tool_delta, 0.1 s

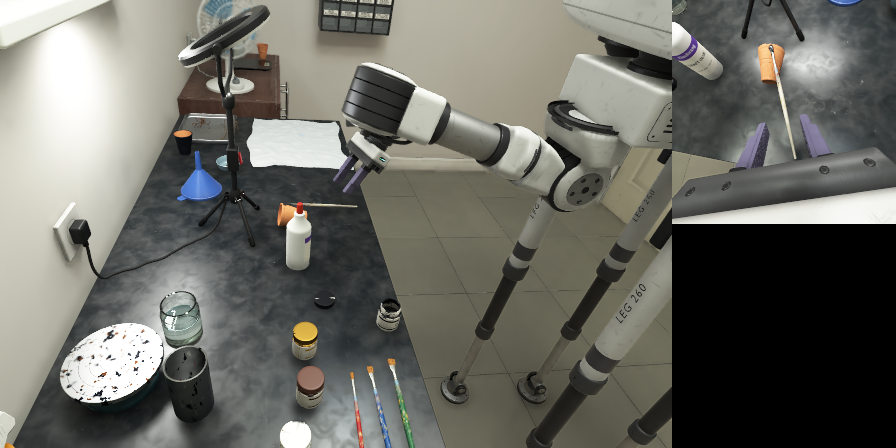R 62 498 861, -53 81 -25, -44 0 90, 44. Camera 577, 5 58 81, 100 -9 0

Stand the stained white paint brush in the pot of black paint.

R491501531501500499480
